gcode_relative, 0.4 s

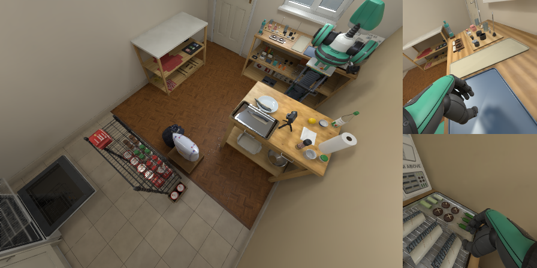R 545 -235 929, 28 -7 -96, 15 -98 12, 20, tips 15 30 124, 21 64 126, 4 65 126, -13 64 122, -28 67 109. L 582 146 926, 25 1 -97, 18 -98 4, 24, tips 15 -27 124, 21 -66 125, 4 -67 125, -13 -67 121, -28 -69 109. Base. Camera -2013 100 2077, 33 28 -90, 68 -74 2

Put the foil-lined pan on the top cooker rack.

M100 (base) 62.3 -38.7 -4.7
